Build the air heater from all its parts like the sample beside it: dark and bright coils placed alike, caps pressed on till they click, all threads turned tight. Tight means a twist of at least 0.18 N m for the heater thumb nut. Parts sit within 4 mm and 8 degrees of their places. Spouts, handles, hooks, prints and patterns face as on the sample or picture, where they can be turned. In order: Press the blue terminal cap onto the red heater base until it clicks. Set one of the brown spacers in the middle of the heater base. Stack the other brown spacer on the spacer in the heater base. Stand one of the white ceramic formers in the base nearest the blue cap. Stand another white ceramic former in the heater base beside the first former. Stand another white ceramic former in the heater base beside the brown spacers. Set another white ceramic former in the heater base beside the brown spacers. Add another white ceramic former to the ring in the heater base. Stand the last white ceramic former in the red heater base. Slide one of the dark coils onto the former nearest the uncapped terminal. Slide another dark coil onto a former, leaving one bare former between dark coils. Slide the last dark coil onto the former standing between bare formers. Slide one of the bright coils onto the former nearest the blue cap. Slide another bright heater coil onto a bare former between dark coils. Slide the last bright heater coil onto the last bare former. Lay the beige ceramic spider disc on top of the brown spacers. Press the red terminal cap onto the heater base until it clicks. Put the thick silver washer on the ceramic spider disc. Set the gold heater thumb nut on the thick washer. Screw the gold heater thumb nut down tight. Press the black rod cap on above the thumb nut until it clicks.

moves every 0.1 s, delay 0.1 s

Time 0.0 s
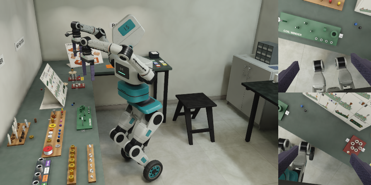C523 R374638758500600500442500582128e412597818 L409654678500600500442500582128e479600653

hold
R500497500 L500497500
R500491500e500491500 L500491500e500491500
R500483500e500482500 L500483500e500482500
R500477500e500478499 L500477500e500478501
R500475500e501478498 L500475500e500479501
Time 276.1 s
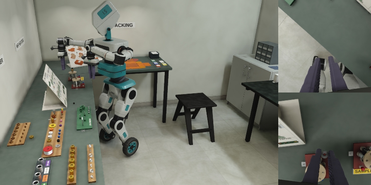C523 R326681811499600500499500600018e314629884 L402681749500600500411500545020e464627709

R551496492
R545498493
R529504495
R513509497
R504507499
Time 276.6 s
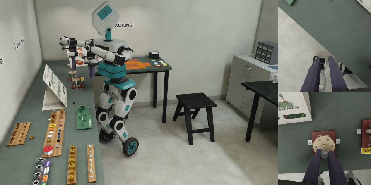C523 R350681807499600500499500600018e313627871 L402681749500600500411500545020e464627709

R501503500
hold
hold
hold
R500505500
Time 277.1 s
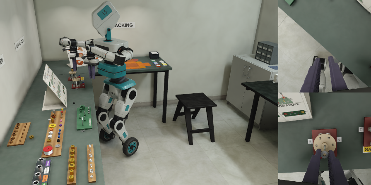C523 R351683807500600500499500600018e312628871 L402681749500600500411500545020e464627709

R500511500
R500517500
R500520500
R501517500
R501511500500499500500
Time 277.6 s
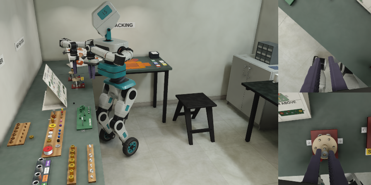C523 R351691807500600500499500600018e312631871 L402681749500600500411500545020e464627709

R500509500
R500510500
R500514500
R500517500e500504501
R500513500
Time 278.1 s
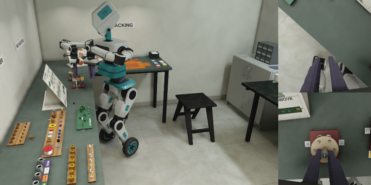C523 R351697807500600500498500600018e312634871 L402681749500600500411500545020e464627709

R500508500
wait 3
R500500500500500500510
R500500500500500500508
hold
hold
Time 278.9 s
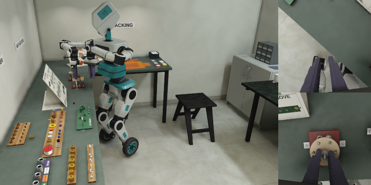C523 R351700807500600500498500600018e312635871 L402681749500600500411500545020e464627709

hold
hold
hold
hold
R500495500
R500489500
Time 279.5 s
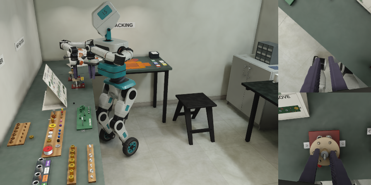C523 R351700807500600500498500600026e312635871 L402681749500600500411500545020e464627709

R500479499
R500471499
R500468500
R500469501
R500477500
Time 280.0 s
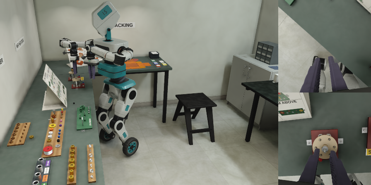C523 R351688807500600500498500600026e312630871 L402681749500600500411500545020e464627709

R500486500
R500494500
hold
hold
B500500499
R500500500 B500500495
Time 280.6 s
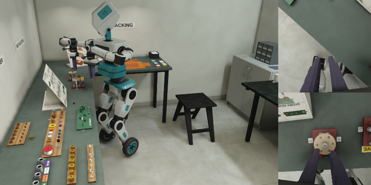C523 R351681807500600500498500600026e312627870 L402681749500600500411500545020e464627709

B499500490
B499500485
B499500479
B499500474
B498500469
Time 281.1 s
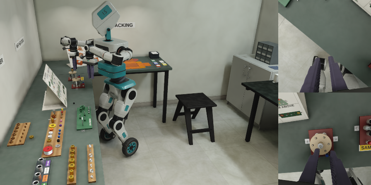C523 R350681812500600500503500600026e314627876 L398681751500600500413500549020e458627708

R500500501 B498500464
L500500501 B498500460
B497500456
L499500500 B497500451
R500500501500501500500 B497500446
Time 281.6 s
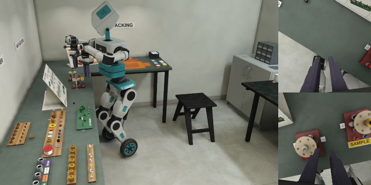C523 R349681826500600500517500599026e323627895 L387681759500600500421500561020e440627708

B497500442
B496500439
B496501436
B496501432
L500500500 B496500429
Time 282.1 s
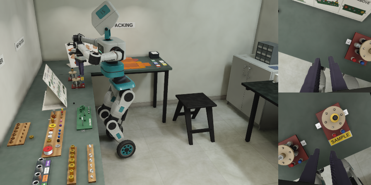C523 R350681849500600500540500592026e341627922 L372681775500600500437500578020e413627713

B496500427
B496500424
B496500422
B495500420
B495501419
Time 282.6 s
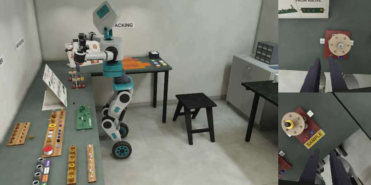C523 R360681876500600500564500577026e372627949 L360681799500600500462500592020e380627728

B495501417
L500500500 B495500416
B495500416
B495501416
B496501416
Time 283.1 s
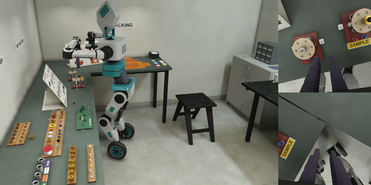C523 R379681902500600500585500552026e414627967 L355681829500600500493500600020e352627755

B496500417
B495500418
B495500419
B495500420
B496501422
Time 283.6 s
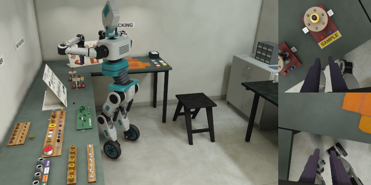C523 R406681920500600500598500522026e459627971 L359681858500600500525500597020e333627789

B496501424
B496500426
B496500429
B496500432
B496500435
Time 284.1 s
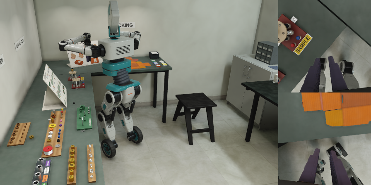C523 R433681928500600500600500493026e499627962 L371681883500600500552500585020e326627825

B496500439
B497500443
B497500447
B497500451
B497501455
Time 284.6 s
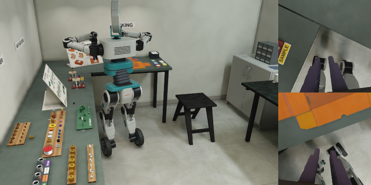C523 R456681929500600500595500470026e528627946 L385681899500600500571500571020e328627853

B498501459
R499500500 L499500499 B498500464
B498500469
B499500474
B499500480
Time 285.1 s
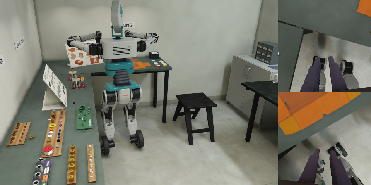C523 R471681926500600500590500456026e545627932 L396681908500600500581500559020e332627870

B499500485
R499500500 B499500490
B500500495
B498500498
B492500499
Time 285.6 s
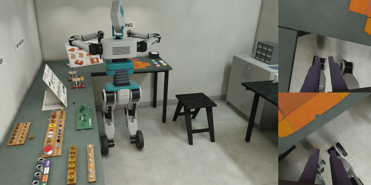C523 R476681925500600500587500451026e550627927 L401681910500600500584500555020e335627876

R501500499500499500500 B484500498
R501499499 B476500497
B469500496
B462500496
B455500495
